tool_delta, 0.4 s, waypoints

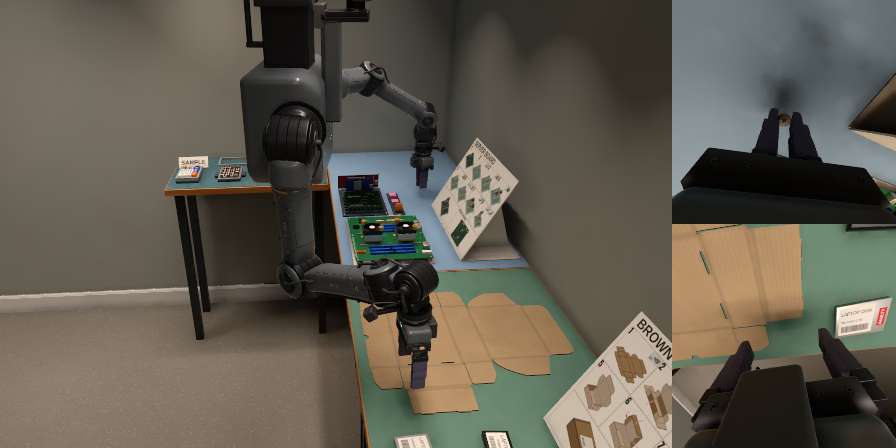R 148 798 930, 0 100 0, 13 0 -99, 94. L 326 853 2061, 1 100 0, 33 0 -94, 18. Base. Camera 897, -1 45 90, 100 1 0

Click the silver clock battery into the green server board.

R500500500 L485553392500500500495 B499500499
